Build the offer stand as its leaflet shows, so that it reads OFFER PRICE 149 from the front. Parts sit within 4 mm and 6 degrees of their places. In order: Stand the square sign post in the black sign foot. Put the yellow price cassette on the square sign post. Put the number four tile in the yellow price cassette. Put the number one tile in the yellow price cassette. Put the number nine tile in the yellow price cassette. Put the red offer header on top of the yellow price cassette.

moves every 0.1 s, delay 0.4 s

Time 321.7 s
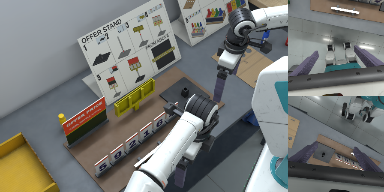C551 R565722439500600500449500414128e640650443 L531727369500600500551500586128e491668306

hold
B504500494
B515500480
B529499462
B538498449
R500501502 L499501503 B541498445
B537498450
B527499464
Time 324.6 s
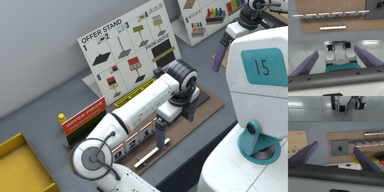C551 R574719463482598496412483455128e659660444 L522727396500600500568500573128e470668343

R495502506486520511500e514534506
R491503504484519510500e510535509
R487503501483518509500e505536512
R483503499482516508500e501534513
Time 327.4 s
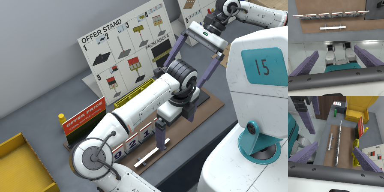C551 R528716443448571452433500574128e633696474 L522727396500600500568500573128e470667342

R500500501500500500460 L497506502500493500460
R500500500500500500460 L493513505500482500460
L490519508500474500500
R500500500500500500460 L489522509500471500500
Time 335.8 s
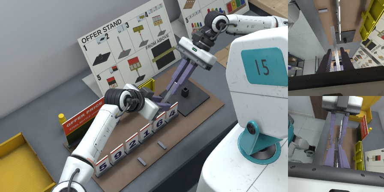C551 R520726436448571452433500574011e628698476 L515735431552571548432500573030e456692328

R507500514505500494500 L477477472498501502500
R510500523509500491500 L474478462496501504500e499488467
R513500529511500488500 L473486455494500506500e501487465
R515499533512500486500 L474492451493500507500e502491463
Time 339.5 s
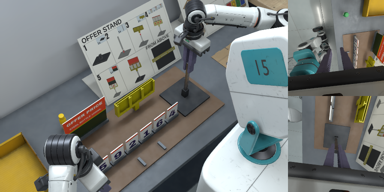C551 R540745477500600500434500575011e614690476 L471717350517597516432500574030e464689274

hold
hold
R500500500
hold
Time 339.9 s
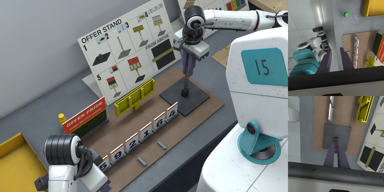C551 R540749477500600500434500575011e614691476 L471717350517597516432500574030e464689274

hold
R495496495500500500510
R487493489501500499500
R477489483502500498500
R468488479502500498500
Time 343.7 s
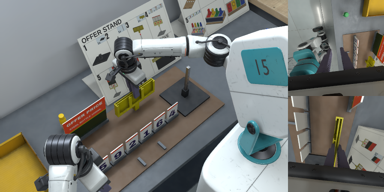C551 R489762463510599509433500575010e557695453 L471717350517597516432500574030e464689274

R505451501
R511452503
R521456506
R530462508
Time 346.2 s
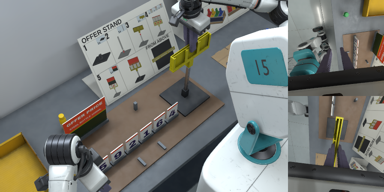C551 R540717479510599509433500575010e606665466 L471717350517597516432500574030e464689274

R500506500
hold
hold
hold
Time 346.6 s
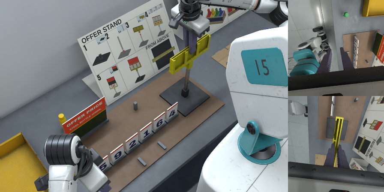C551 R540720479510599509433500575010e607666467 L471717350517597516432500574030e464689274

hold
R500510500
R500519500
R501518500
R500511500500500500515
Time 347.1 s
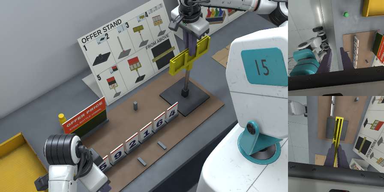C551 R540721479510599509433500575010e607667467 L471717350517597516432500574030e464689274

hold
hold
hold
hold
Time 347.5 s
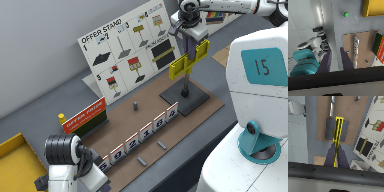C551 R540728479510599509433500574010e607669469 L471717350517597516432500574030e464689274

hold
hold
hold
R500491500
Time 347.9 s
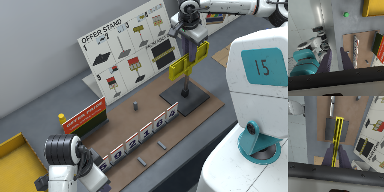C551 R540728479510599509433500575025e607669469 L471717350517597516432500574030e464689274

R501481498
R504475486
R507476473
R509490461e508488494
R507507456e506492496
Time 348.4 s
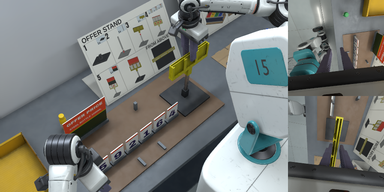C551 R540724478510599509433500575025e607668468 L471717350517597516432500574030e464689274

R496524463e494499499
R483536473
R476543481
R473544487
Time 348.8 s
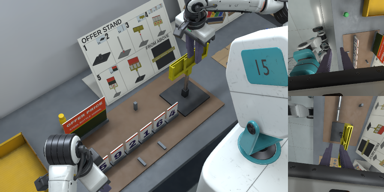C551 R543720463510599510433500574025e610664466 L471717350517597516432500574030e464689274

R473544489
R475543490e471513499
R482539492e478512499
R489534495e486513502
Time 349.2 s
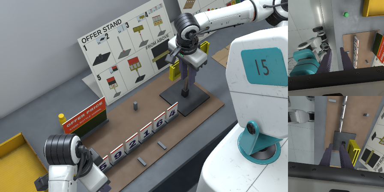C551 R534737454511599510433500575025e599667467 L471717350517597516432500574030e464689274

R494526498e492511503
R498519500e497507502
R500510500
R500503500
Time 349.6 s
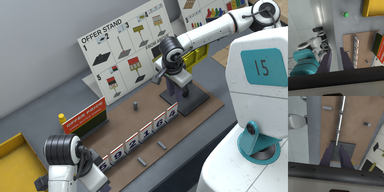C551 R526755450511599509433501575025e588673467 L471717350517597516432500574030e464689275

hold
hold
R500508500
R499515500
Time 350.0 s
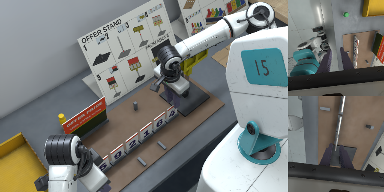C551 R525760450511599509433500575025e587675467 L471717350517597516432500574030e464689275

R499517500
R500514500
R500508500
hold
hold
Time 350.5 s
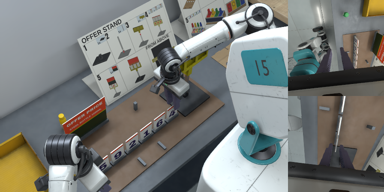C551 R525764450510599509433500575025e586677468 L471717350517597516432500574030e464689275

R500500500500500501475
hold
hold
hold
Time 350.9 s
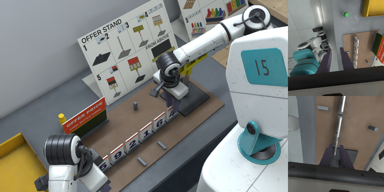C551 R525767450510599509433500575025e586678468 L471717350517597516432500574030e464689275

R500499500
R500491500
R500480500
R501467498
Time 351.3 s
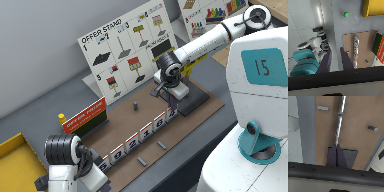C551 R525767450510599509433500575003e586678468 L471717350517597516432500574030e464689275

R504457497
R506452495e510477493
R508452494
R511452498
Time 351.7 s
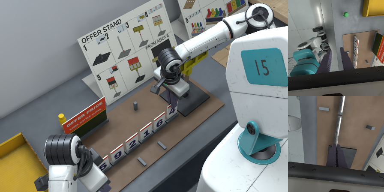C551 R525759450509599509433499575003e588675467 L471717350517597516432500574030e464689275

R514453505500500499500
R517456513
R519459520
R521461524e522491497
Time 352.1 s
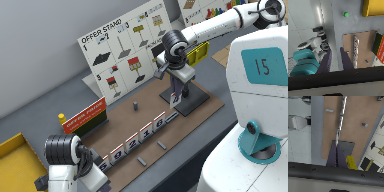C551 R529737448509599509433499574003e594666465 L471717350517597516432500574030e464689274

R521463526e521490496
R521463526e520485491
R520464526e518480486
R513468527e509485489
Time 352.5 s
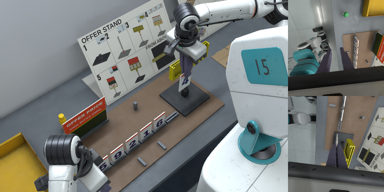C551 R536721454509599509433500574003e601663464 L471717350517597516432500574030e464689274

R504475529e497493494
R493488527
R486500522
R489507513
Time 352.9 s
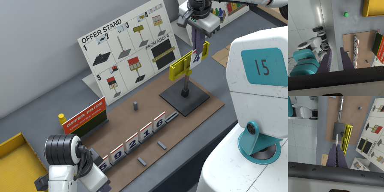C551 R545703467509599509433500575003e611655460 L471717350517597516432500574030e464689274

R495509505
R499506501
hold
hold
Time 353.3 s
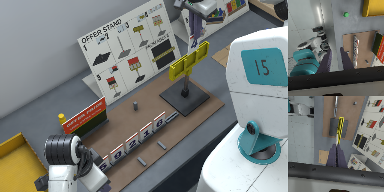C551 R541701477510599509433500574003e605656460 L470717350517597516432500574030e464689274

hold
R500503500
R500506500
R500506500
R500505499
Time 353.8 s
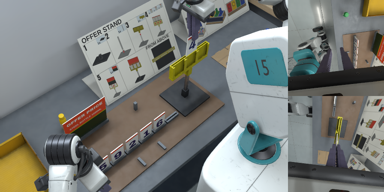C551 R541703477510599509433500575003e606656460 L471717350517597516432500574030e464689274

R500506499
R500506500
R500504501
hold
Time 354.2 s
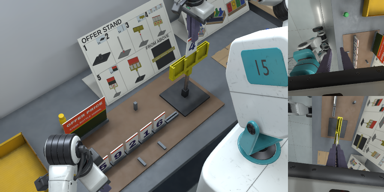C551 R541705477510599509433500575003e606657461 L471717350517597516432500574030e464689274

hold
R500500500500499500500
hold
hold
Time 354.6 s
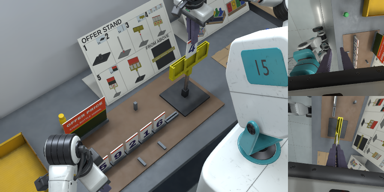C551 R541707477510599509433500575003e607658461 L471717350517597516432500574030e464689274

R500511499
R500522499
R501527501
R500526500
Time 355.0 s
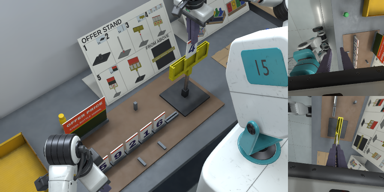C551 R541707477510599509433500574003e607658462 L471717350517597516432500574030e464689274

R500519500e503504503
R500510500500501500515
hold
hold
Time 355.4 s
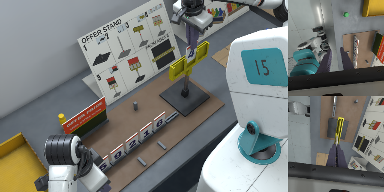C551 R541716477510599509433500574003e608662464 L471717350517597516432500574030e464689274

R500501500
hold
hold
hold
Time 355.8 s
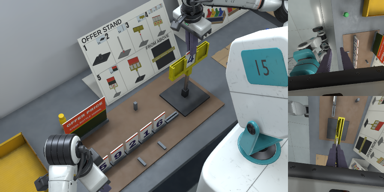C551 R541720477510599509433500575003e608662464 L471717350517597516432500574030e464689274

hold
R500490500500500500506
R500480497
R499479481499500501500
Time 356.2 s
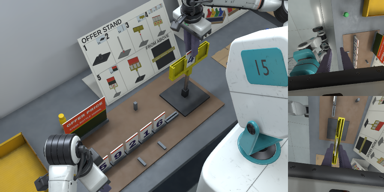C551 R541720477510599509433500575018e609662465 L471717350517597516432500574030e464689274

R497484464
R495493454499500501500
R493503450498500502500e497490492
R486513453498500502500e490492493
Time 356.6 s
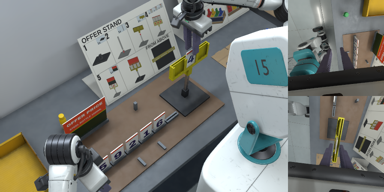C551 R541715475510599509433500575024e608660463 L471717350517597516432500574030e464689274

R478522459498500502500e480496495
R470529467497500502500e472502497
R466533474497500502500e468506498
R464535478497500502500e466509497
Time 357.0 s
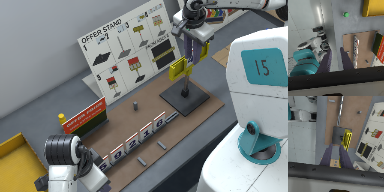C551 R538713455507599508433499575024e606655460 L471717350517597516432500574030e464689275

R464536480498500503500e466511496
R464536480498500503500e465512495
R464536480498500503500
R464536480498500503500
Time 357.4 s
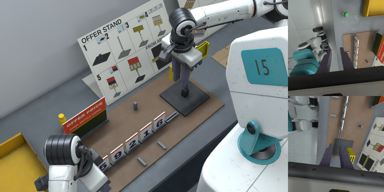C551 R527724443505600505433500575024e596656458 L471717350517597516432500574030e464689274

R466536482498500503500
R474535487
R483533492
R491526496
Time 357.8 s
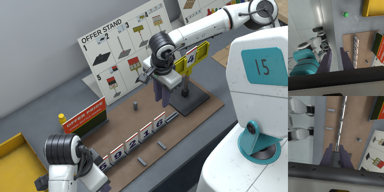C551 R510742432502600502433500575024e576663455 L471717350517597516432500574030e464689274

R497519499
R500510501
hold
R500500500
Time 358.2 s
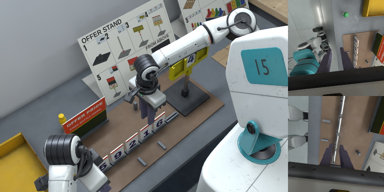C551 R500757427501600500433500575024e567671453 L471717350517597516432500574030e464689274

hold
R500501500
R499507501
R499514501500499501500e498504500
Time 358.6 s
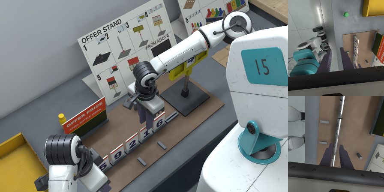C551 R500760427500600500433500575024e567672453 L471717350517597516432500574030e464689274

R499516500e498504500
R500513500
R500507500
hold
hold
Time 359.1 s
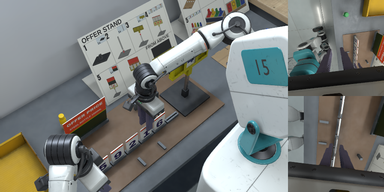C551 R499764427499600500433499574024e566673453 L471717350517597516432500574030e464689274

R500500500499500500476
hold
hold
hold
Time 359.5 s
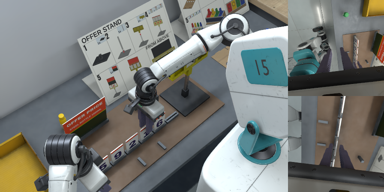C551 R499767427499600500433499574024e565674453 L471717350517597516432500574030e464689274

hold
hold
R500495500
R500486500
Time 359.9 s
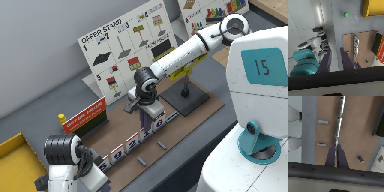C551 R499767427499600499433500574003e566674454 L471717350517597516432500574030e464689274

R501473499
R503461497
R505453495
R507451494
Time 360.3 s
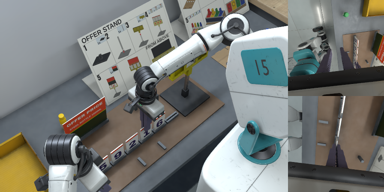C551 R499764427499600499433500574003e566673454 L471717350517597516432500574030e464689274

R511451497e515476494
R516453504
R522458514
R526465523
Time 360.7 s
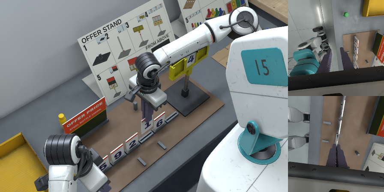C551 R501745425499600500433499574003e571665452 L471717350517597516432500574030e464689274

R527469528
R528470530
R528470531
R528471531e529495504
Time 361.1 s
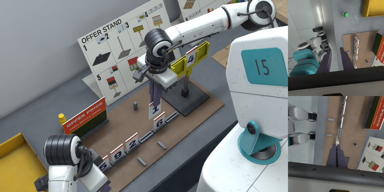C551 R510726431498600500433499574003e583657454 L471717350517597516432500574030e464689274

R528471531501501499500
R528471531
R524473532
R516477533
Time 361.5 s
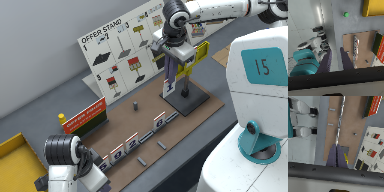C551 R523713444499600499433500574003e597656458 L471717350517597516432500574030e464689274

R504485531
R491496526
R486505518
R491509509
